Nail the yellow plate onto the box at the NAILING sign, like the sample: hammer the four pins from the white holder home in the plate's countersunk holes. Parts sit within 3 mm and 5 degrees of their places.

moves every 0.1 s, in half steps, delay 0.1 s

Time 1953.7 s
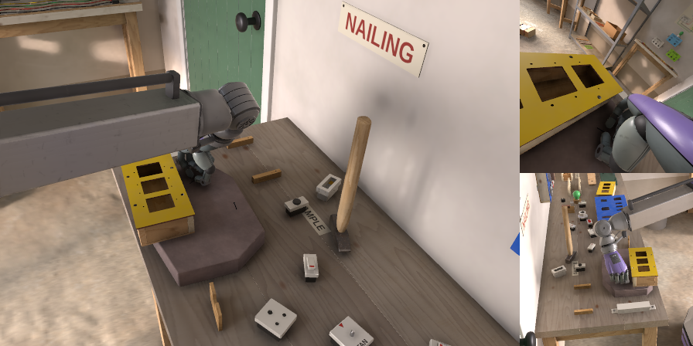C538 R470643420501599489428509569000t517536604i519559603m506537587r491531579l482532570e473587393

Ri499501502
hold
hold
R501502496i499502502
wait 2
Ri499502502
hold
Ri499502503
Ri499503503
hold
Rt500501500i500500501
Ri500499500r500500499
Rt501504498i501496498m500499498r500500497l501500499
Rt501508496i502493496m500498496r500499496l501499496
Rt501509496i502492496m500498496r500499496l502499496
R499500497t499499502i499502502m500501502r500500501l500500502
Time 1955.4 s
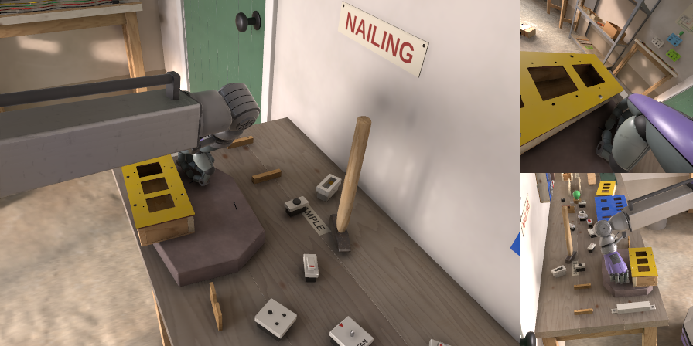C538 R470644420501599489428509569000t518541601i520554601m506535584r491531576l482532568e473588392

R499500497t499496503i499504503l500501502
R499502497
R499506497i499504502l500501502
Rt500497502
R499504497t500496503i498505503
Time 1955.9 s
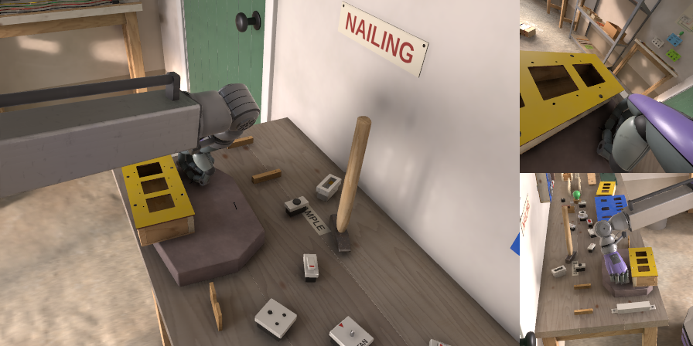C538 R470644420501599489428509569000t517540602i520555601m506536587r491531578l482532569e473588392

hold
Ri498506505
Rt500496504i498506505
Rt500495504i498507505
hold
Ri498508505
hold
Ri497509505
hold
Rt500501501i500499501
Rt500503501i500497500
R501504498
Rt500503501i500497500
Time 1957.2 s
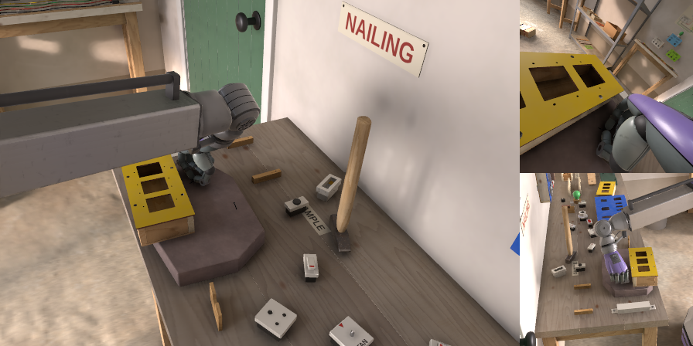C538 R470644420501599489428509569000t517539603i519555603m506537587r491531578l482532570e473588392

hold
Rt500502501
R498504499
Rt500502501
hold
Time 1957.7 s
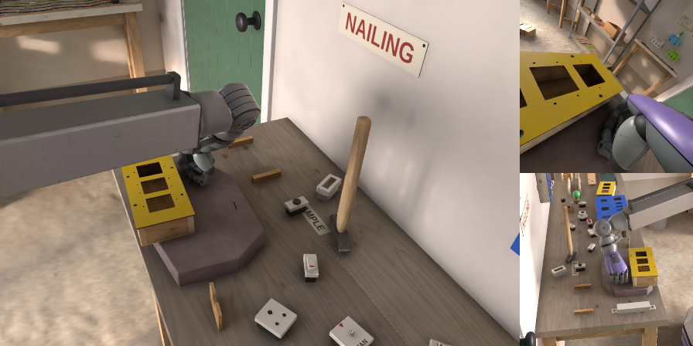C538 R470644419501599489428509569000t518541603i520553603m506537587r491531578l482532570e473588392

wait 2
R498502499t500502501
Rt500500501
R498504499t500500499i500497498m500499499r500500499
Rt501503498i501495497m500498496r500499496l501499498
Rt501505497i502494496m500498496l502499496
R498502499m500498496r500499496
Rm500498496r500499496l502500496
R498502499i498496497m500498496r500499496l501499496
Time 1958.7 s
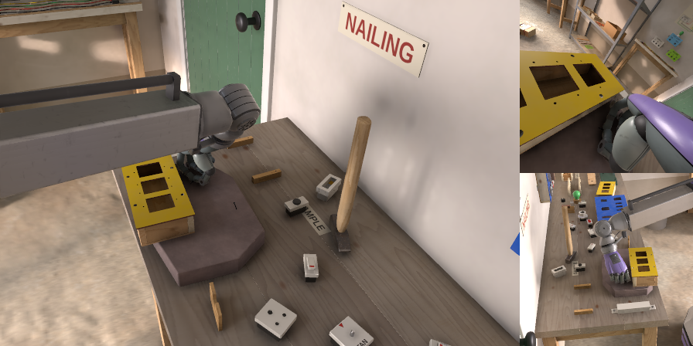C538 R470644419501599489428509569000t518541602i523551602m507534583r491530575l483531566e473588392

Rm500499496r500499496l501499496
R498504499m500499496r500499496l501499496
Rm500499496r500499496l501500496
Rm500499496r500499496
Rm500499496r500499496l500500498
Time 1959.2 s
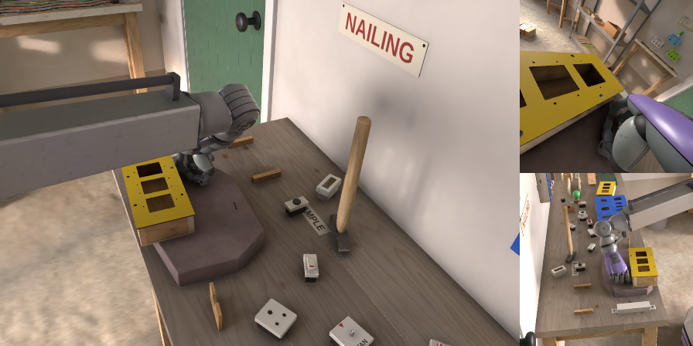C538 R470644419501599489428509569000t517541602i522551602m507532577r492529570l484530560e473588392

Rm500500496r500500496l500500498
Rl500501499
Rm500501498r500500497
Rm500501498r500500497
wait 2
R498498499r500501498
R498498499500498500500
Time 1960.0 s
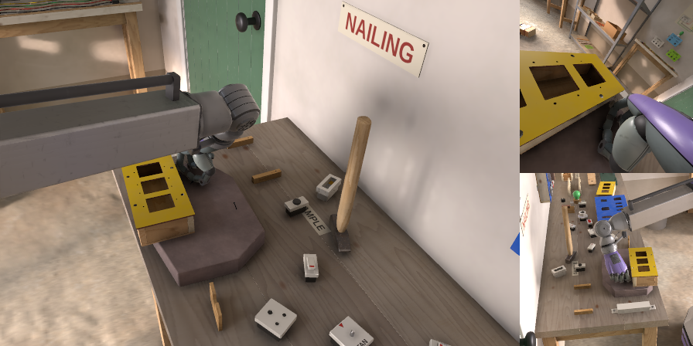C538 R470644419501599489428509569000t517541602i522551602m507533570r492528565l483531557e473588392

R498496499
R499492497
R499488497t501505498
R499488497
hold
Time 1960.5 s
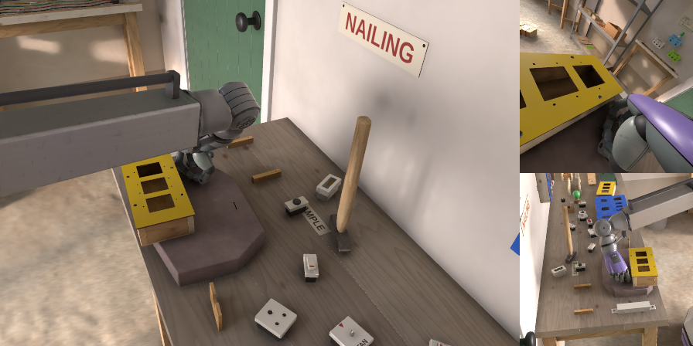C538 R470643420502599489428509569000t517542603i522551602m507533570r492529564l483531557e473587392

hold
hold
Ri499495497
hold
Ri499496497
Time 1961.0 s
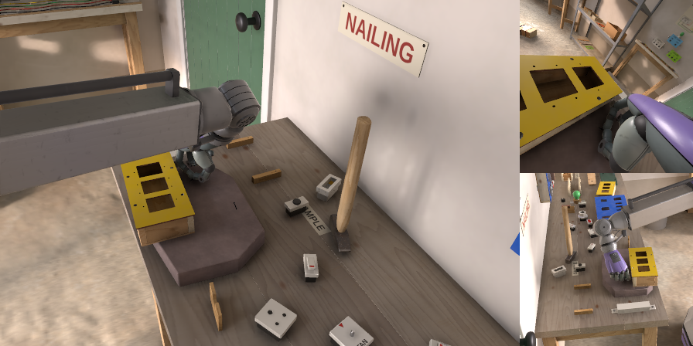C538 R470642420502599489428509569000t517542603i522551602m507533570r492529564l483531557e473586392

Rt501505497
Ri501495497
Ri501495497
hold
hold
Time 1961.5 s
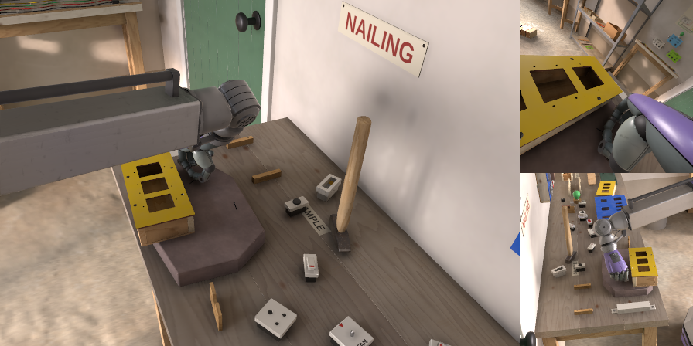C538 R470642420502599489428509569000t517541603i520551602m507533570r492529564l483531557e473586392

R501494498t501505498i501496497m500500501r499500500l500500502
R502490497t501500499i500501499m500502505r499500503l500501504
R505488496t500495502i499507502m500500511r499502510l500501510
R507486493t500493503i498509502m500503511r500501508l500500509
R507486493m500501506
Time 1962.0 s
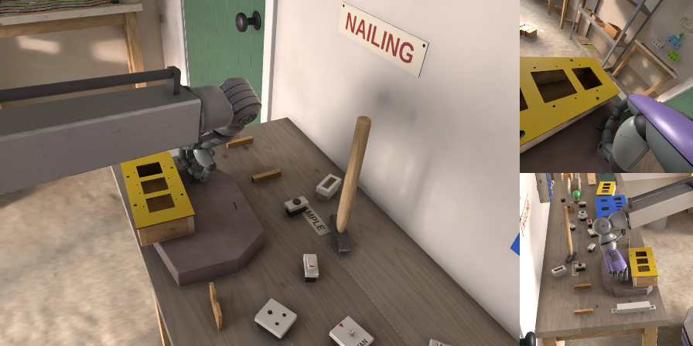C538 R471641419502599489428509569000t517539604i520555603m507533578r491530571l483532563e474585392

R506488494t500497500m500501503r500501503l499501504
Rm500501503r500501503l500500502
Rl500501502
Rt500500499m500501503r500501502l500501502
R499496497m499501503l500501503
hold
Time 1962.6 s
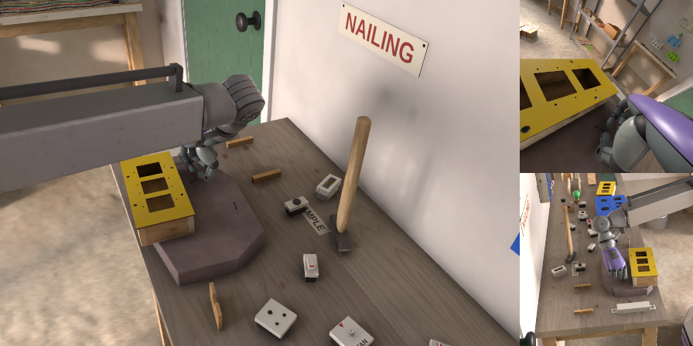C538 R472639419502599489428509569000t517535604i519561604m507536585r492531578l482532569e475584392

Rl500500501
Rm500500501l500500501
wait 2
R496504499502496501500
R492508502502488501500
R491512503500484500500
R492510502500484500500t500501500
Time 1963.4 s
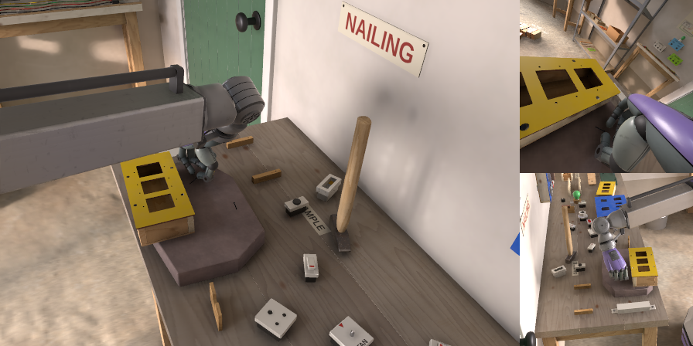C538 R471641419502599489425508565000t517535604i518561604m506536587r492532578l482533570e475585393

R493506500500490500500
hold
hold
hold
R499500497
R499504497
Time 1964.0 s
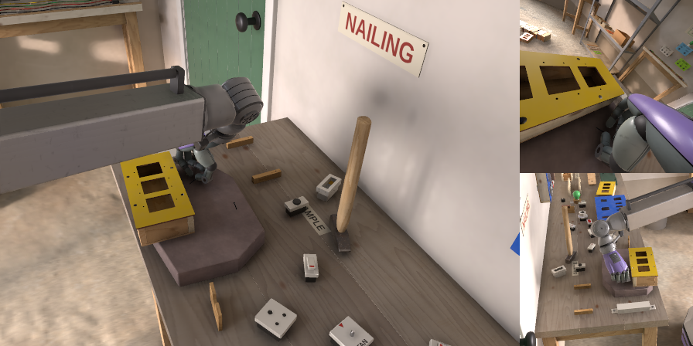C538 R470642420502599489421508561000t518536604i518561604m506536587r492532578l482533570e475586395

R499506497
R499504497
R499502497
hold
hold
Ri500500501
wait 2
Ri500500502
hold
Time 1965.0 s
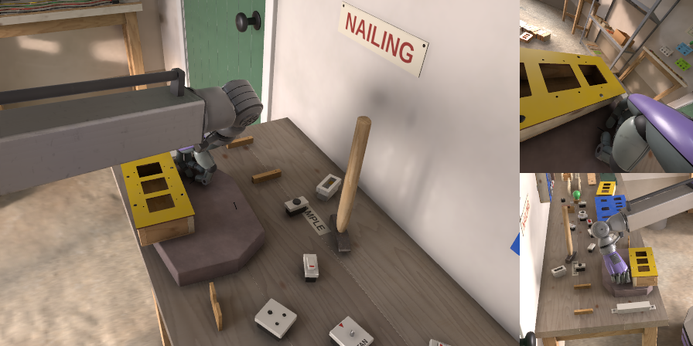C538 R470643420502599489421508561000t517536604i519560604m506536587r492532578l482533570e475587395

R501502496
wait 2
Rt500501500i499500500
Rt500503499i500498499m500500499r500499498l501500500
R499504497t501506497i501495497m500498496r500499496l501499497
Rt501509495i502492495l501499496
R499502497i501494497m500498496r500499496l502499496
Rt499497502i499504503m500501503r500500502l500501502
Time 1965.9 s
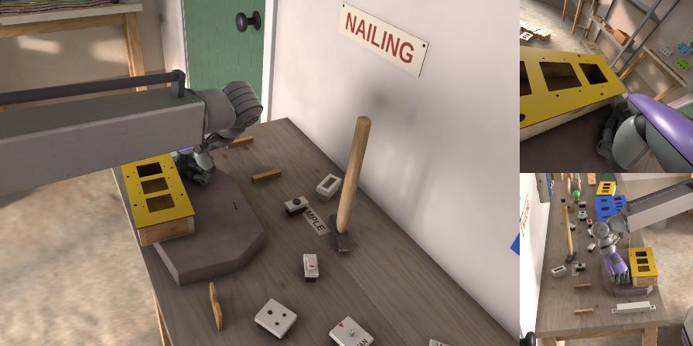C538 R470644420502599489421508561000t518542601i520554600m506534583r492531575l482532567e475588395

R501500496m500501503l500501502
R499502497t500496503
R499506497m500502502l500500502
Rt500497502i499505503l500500503
R499504497t500497503i499505504m500501501l500500502
Rt500496504i498506505
hold
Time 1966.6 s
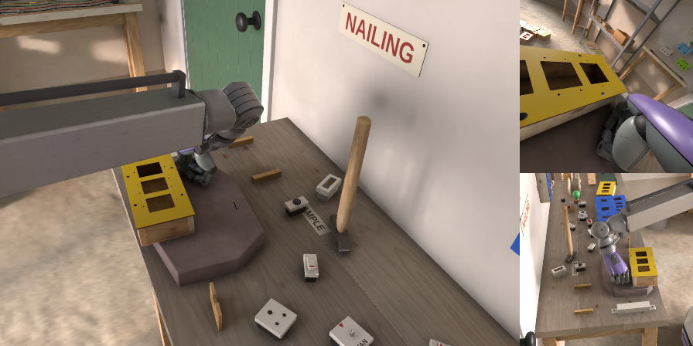C538 R470644420502599489421508561000t517540602i520556601m506536587r492531578l482532570e475588395

Rt500496504i498507505
Rt500496504i498507505
R498504499t500495504i498508505
Ri498508505
Ri498508505
Rt500495503i498508505
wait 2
Rt500502501i500500501
Rt500503500i500497500
R498504499t500504500i500496500
hold
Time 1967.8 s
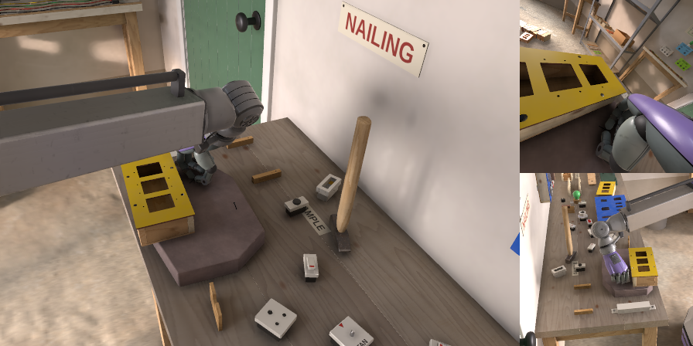C538 R470644420502599489421508561000t517538604i519556603m506536587r492531578l482532570e475588395

Rt500503501i500498500
hold
hold
hold
Rt500502500
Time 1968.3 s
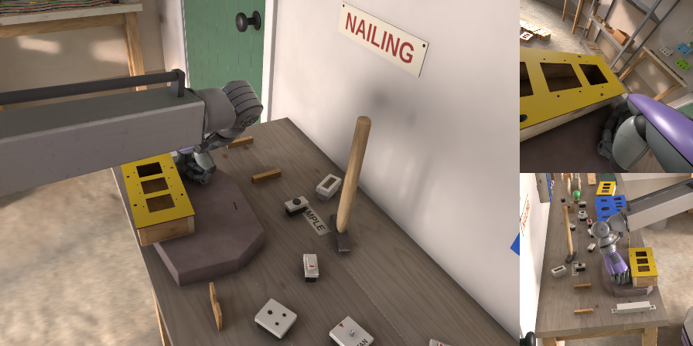C538 R470644420502599489421508561000t517541603i520554603m506536587r492531578l482532570e475588395

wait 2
Rt500502501
hold
Rt500498500i500499499
Rt501500499i501497498m500500498r500500498l500500499
Rt501503497i501495496m500498496r500499496l501499497
R499502497t501505498i501494497m500498496l501499496
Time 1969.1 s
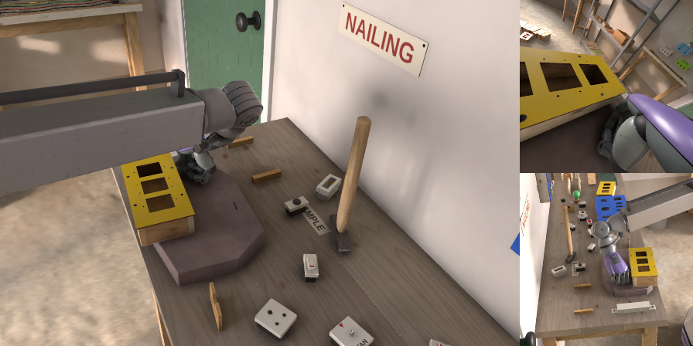C538 R470644420502599489421508561000t517541603i520553602m506536587r492531578l482532570e475588395

R499502497i501495497m500498496r500499496l502499496
Rt500502500i500497499m500498496r500499496l501499496
R499502497i501497498m500498496r500499496l501500497
Rt501503499m500499496r500499496l501500497
R499504497t501504499i501496497m500499496r500499496l501500497
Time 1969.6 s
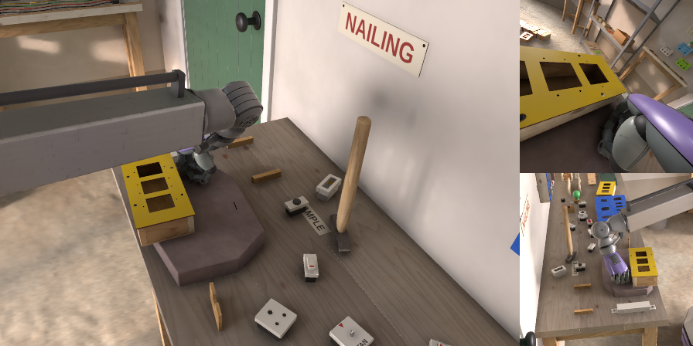C538 R470644420502599489421508561000t518542602i520551602m506533580r492530572l483530564e475588395

Rt501505499i501495497m500499496r500499496l501500497
Rm500499496r500499496
Rm500499496r500499496l500500498
hold
Rt501505498m500500497r500500497l500500498
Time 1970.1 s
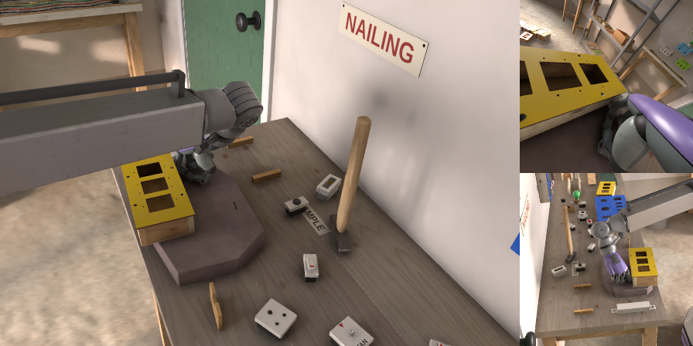C538 R470644420502599489421508561000t518542602i523551602m506532574r492528568l484530559e475588395

R499502497
hold
Rm500501498r499501498l500501500
R501504498
Rr500501498
Rr500500498
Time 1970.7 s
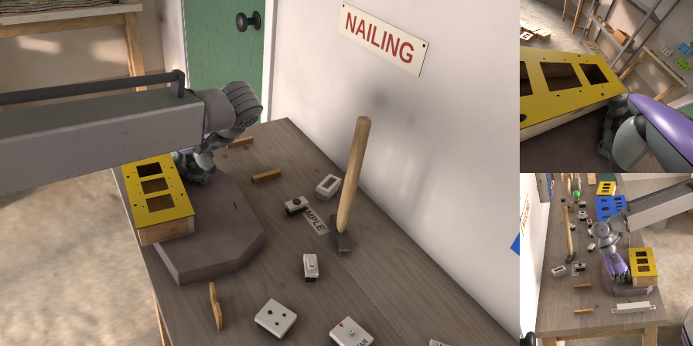C538 R470644420502599489421508561000t517542602i523551602m507532570r492529565l483531557e475588395

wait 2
R501498498
hold
R499496497
R499492497501500498500
R499488497
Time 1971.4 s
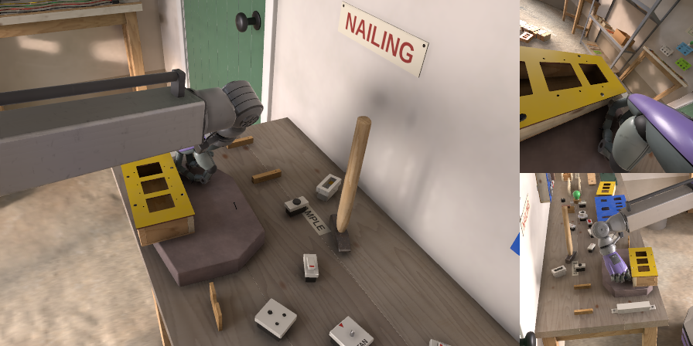C538 R470644420502599489421508561000t517542603i523551602m507532570r492529564l483531557e475588395

R499488497
hold
hold
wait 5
R502492497t500502499i497500499m500501508r499501505l500500505
R503486495499500502500t500498501i498503501m500501511r500501506l500500509
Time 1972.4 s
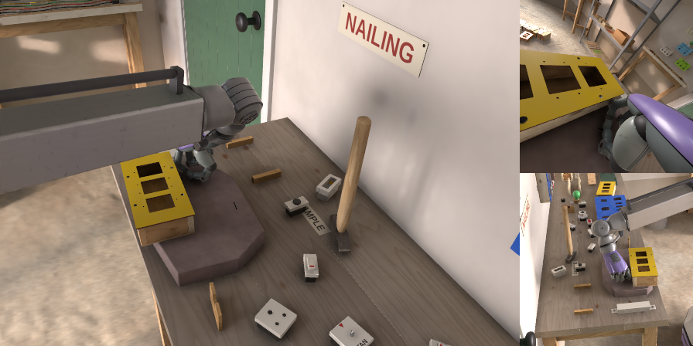C538 R470642420503599490421509561000t517542603i523551602m507532570r492529564l483531557e474586395

R506482494t501494502i498505501m500503512l500499508
R506484494t500493500i498507502m500503509r500501508l500501506
R505488496t500494500m500502506r499501507l500502504
Rt500497500m500501504l500502504
Rt500500501l500501505
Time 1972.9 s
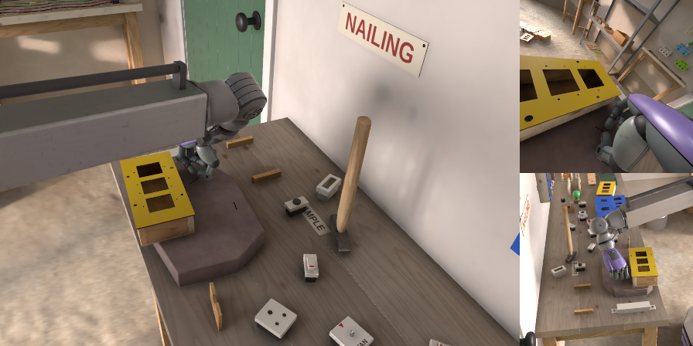C538 R472639419502599489421509561000t517535603i520559604m507536584r492530575l482532566e476584394

Rr500501501
Rl500500502
Rl500500501
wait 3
R497502498499500497500
R493508500501500496500
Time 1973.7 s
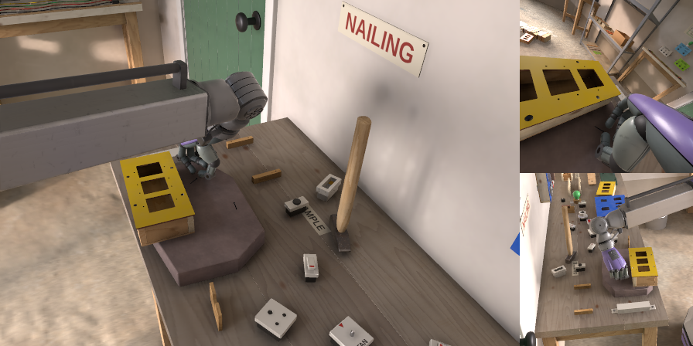C538 R472639419502599489421509561000t517535604i519560604m507536586r491531578l482532570e476584394

R492512502501502496500
R492510502501502496500
R496506499
hold
hold
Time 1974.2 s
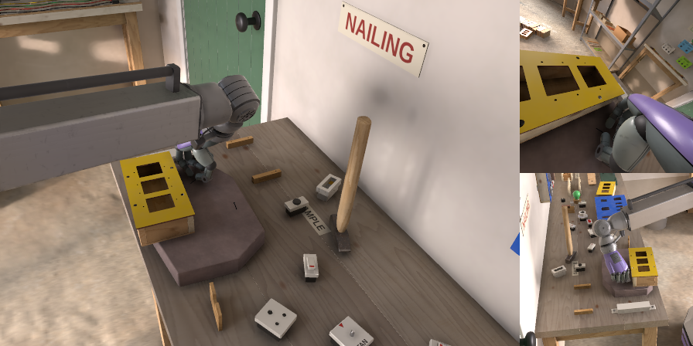C538 R470642420505599489422511561000t517535604i519560604m507536586r491531578l482532570e473586395

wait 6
R499500497
R499502497
R499504497
R499504497
hold
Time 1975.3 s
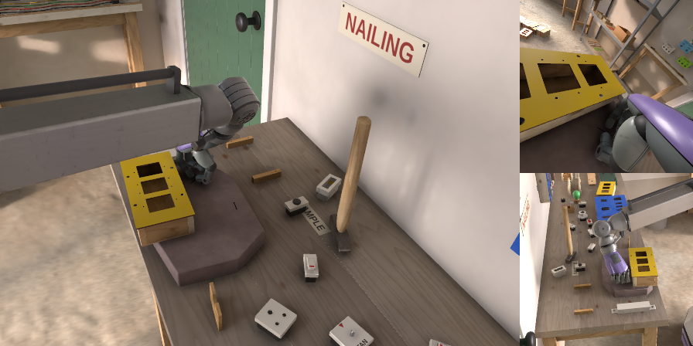C538 R471643420505599489422511561000t517535604i519560604m507536586r491531578l482532570e473586395

R499502497i499501500
hold
hold
Ri499502502
hold
hold
R502502497
Ri499503502
hold
R501502498
hold
Ri499503503
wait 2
Rt500501500i500501501
Rt500504498i500497499m500500499r500500498l501500500
R499504497t501507496i501494497m500499496r500499496l501499497
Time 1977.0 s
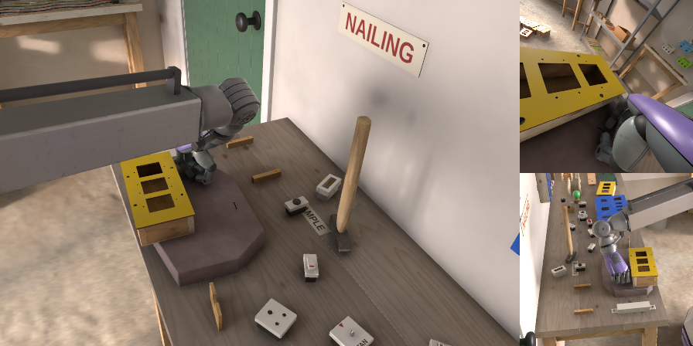C538 R471643420505599489422511561000t517536604i519559604m507536586r491531578l482532570e473587395

R501504496t501509495i501492496m500498496r500499496l502499496
R501502496t501507497i501494497m500498496r500499496
R499500497t499497502i499504503m500501503r500500502l500501502
R499502497i499504503m500501503r500501503l499501504
Rt500496503
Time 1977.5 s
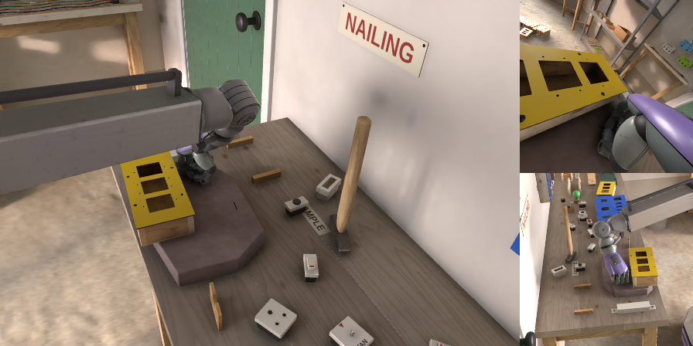C538 R471644420505599489422511561000t518541602i520554601m507535584r492531576l482531567e473587395

R499504497i499505503m500501502
Ri499506503
R499506497t500497503i498506504
Rt500496503i498507504
Ri498507505
Rt500495504i498508505
R498504499i498508506
Rt501495504i498509506
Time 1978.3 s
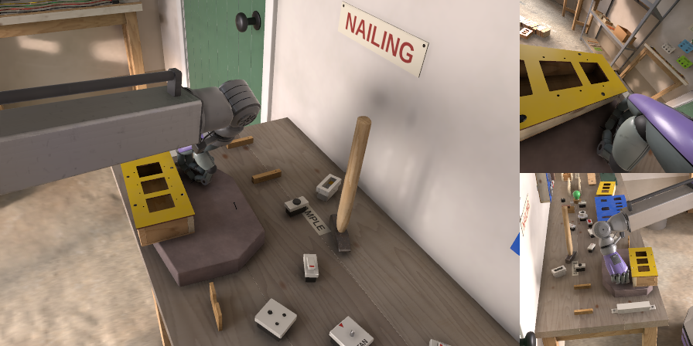C538 R471644420505599489422511561000t517540603i520555601m507536586r492532578l482532570e474587395

Rt501495504i498509506
Ri498510506
hold
Rt500498502i499503503
Rt500503501i500497501
R499506497t500504500i500497500
R501504498
hold
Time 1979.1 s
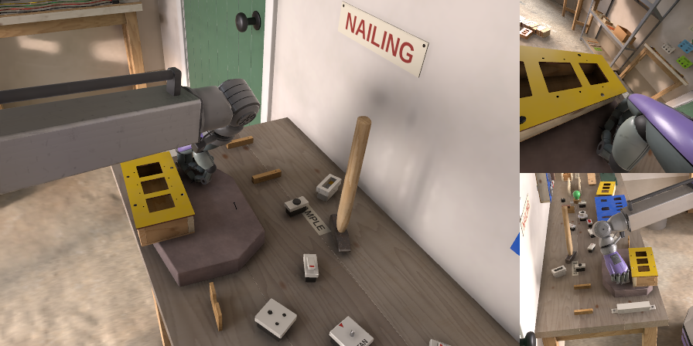C538 R471644420505599489422511561000t517540603i520554603m507536586r492532578l482532570e473587395

Rt500502501i500499500
R498504499t500502501
hold
Rt500502501
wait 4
Rt500499500i500498499
Rt501501499i501496498m500499498r500499498l501500499
Rt500504497i501494496m500498496r500499496l502499496
Rt500505497m500498496
Rt500506498i501495497m500498496r500499496l502499496
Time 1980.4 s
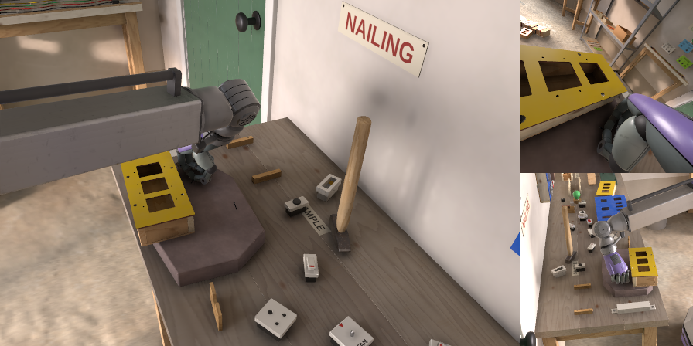C538 R471644420505599489422511561000t518541602i520552602m507535585r492531577l482532569e473587395

R499502497m500498496r500499496l501499496
R499504497m500498496r500499496l501499496
Rt501505498m500499496r500499496l501499496
Rm500499496r500499496l501500497
Rm500499496r500499496
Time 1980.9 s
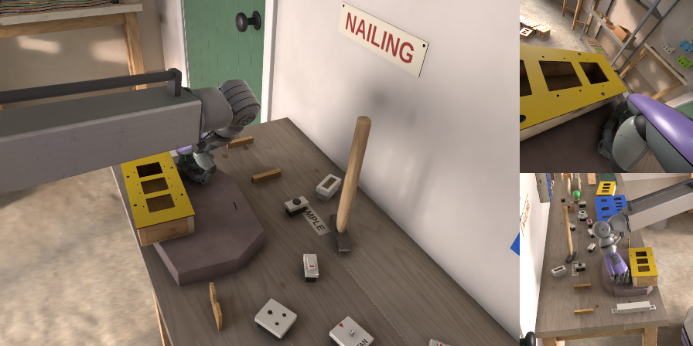C538 R471644420505599489422511561000t518542602i520551602m507532578r492529571l484530561e473587395

Rm500499496r500499496l500501498
hold
Rm500500497r500500496l500501498
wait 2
R499498497m500501498r500500497
hold
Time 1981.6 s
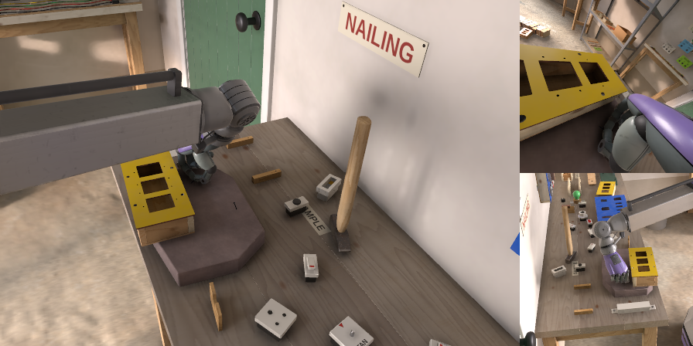C538 R471644420505599489422511561000t518542602i520551602m507532572r492529566l483531557e474587395

R499496497
R499492497502502501500
R499490497
R499488497m500500499
hold
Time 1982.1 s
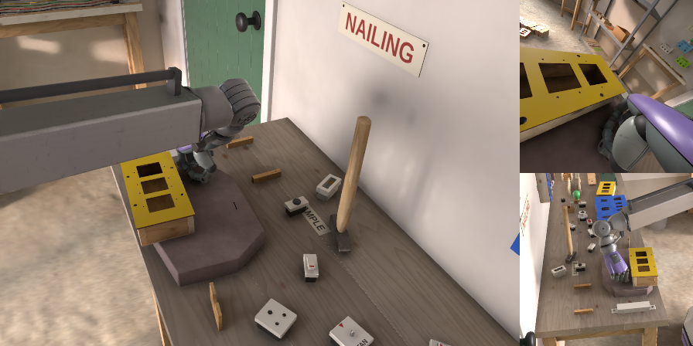C538 R471643420505599489422510562000t518542602i520551602m507532571r492529565l483531557e474587394

hold
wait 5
R499494497
R499490497
R499486497
R498486499
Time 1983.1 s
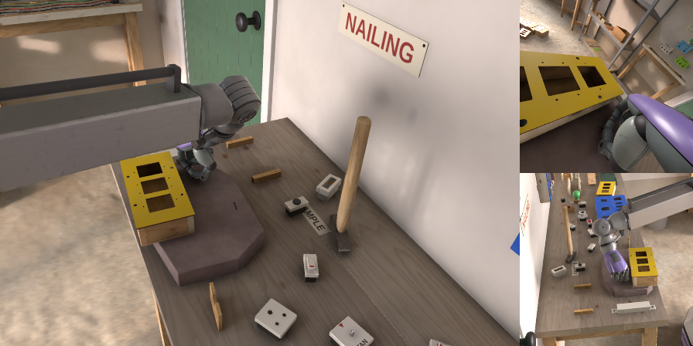C538 R471641420505599489422510562000t518542602i520551602m507532570r492529565l483531557e474585394

R498486499
R499488497
hold
hold
hold
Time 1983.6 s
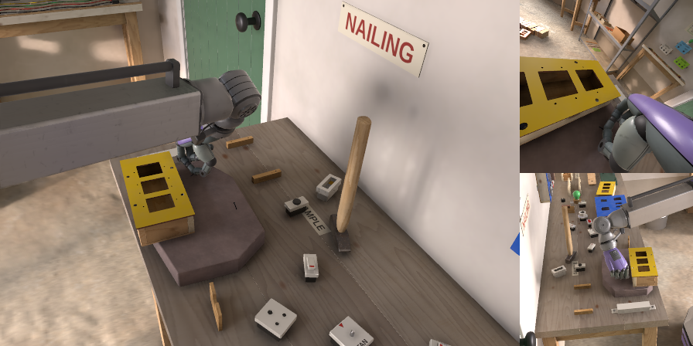C538 R471639420505599489422510562000t518542602i520551602m507532570r492529565l483531557e474583394

hold
hold
Rt501509495i502491494m500500502l500500502
Rt502514490i503487489
Rt502515489i503486488m500500501l501500501
Rt503516489m500500499l501500500
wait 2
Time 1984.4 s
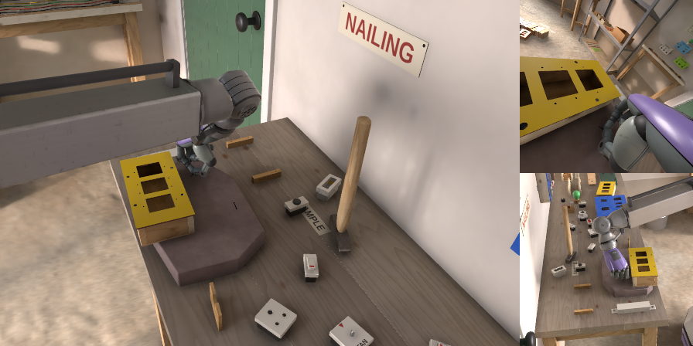C538 R471639420505599489422510562000t518542603i520551602m507532571r492529565l483531557e474583394

hold
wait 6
Rt502513491i503488489
Rt502512493i503489491
Rt501510494i502490492
Ri502491493
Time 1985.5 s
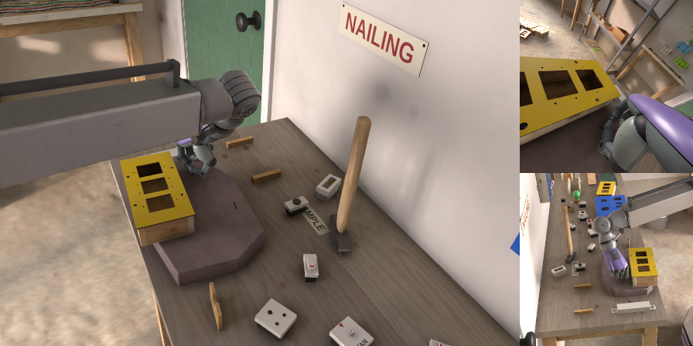C538 R471639420505599489422510562000t518542603i520551602m507532570r492529564l483531557e474583394

Rt501509495
Rt501508495i502492493
Ri501492494
Rt501507496
hold
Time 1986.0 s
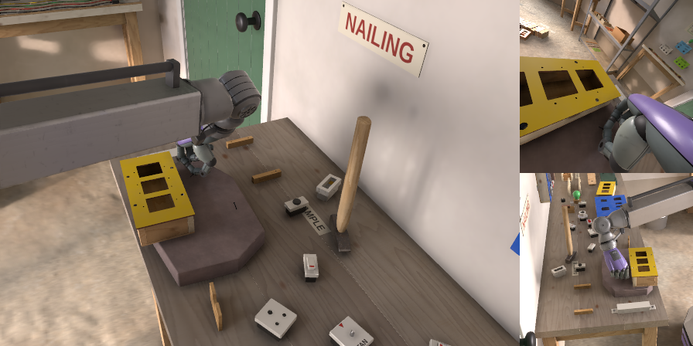C538 R471639420505599489422510562000t518542603i520551602m507532570r492529564l483531557e474583394

Ri501493494
hold
hold
hold
hold
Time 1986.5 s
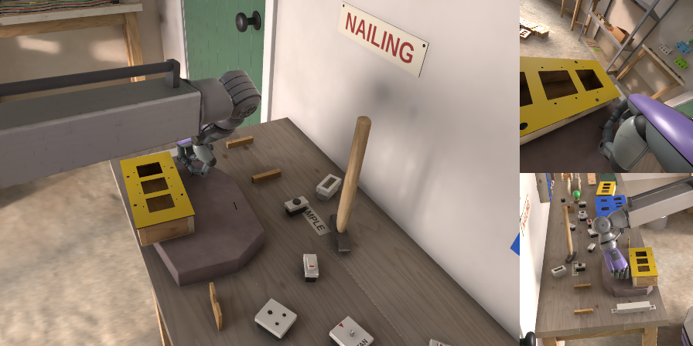C538 R471639420505599489422510562000t517542603i520552602m507532570r492529564l483531557e474583394

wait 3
R499484497
R501468498
R504448501
R506436502501502498500
R506434502503514499500
R504444501504526501500
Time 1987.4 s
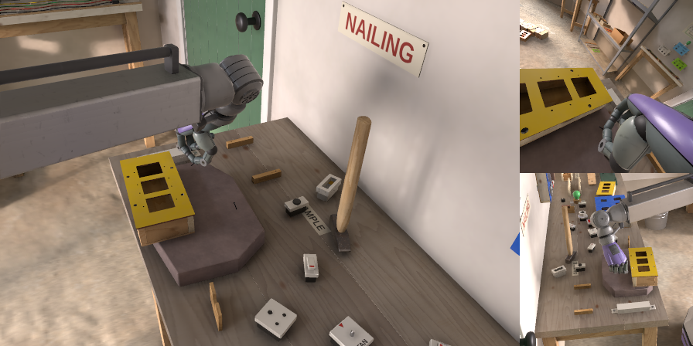C538 R472631420505599489422511562000t517542603i520552602m507532570r492529564l483531557e474576394

R504460501506536502500
R502472501507540500500
R502478501507540500500
R502478501507540500500
R503478502507542500500
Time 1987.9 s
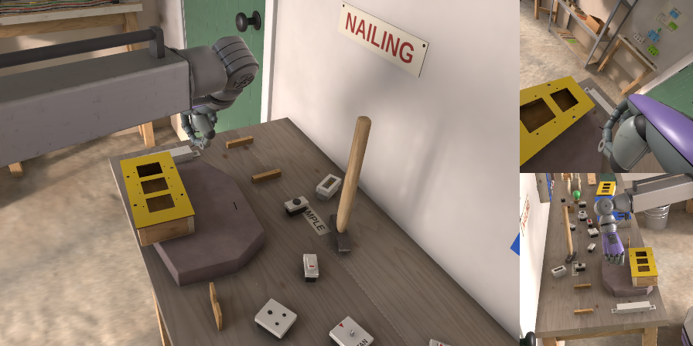C538 R472622421502600493443507582000t517542603i520552602m507532570r492529564l483531557e471569388

R502478501507542500500
R500478500506540499500
R500478500506540499500
R502480501504540493500
R500482500504538486500
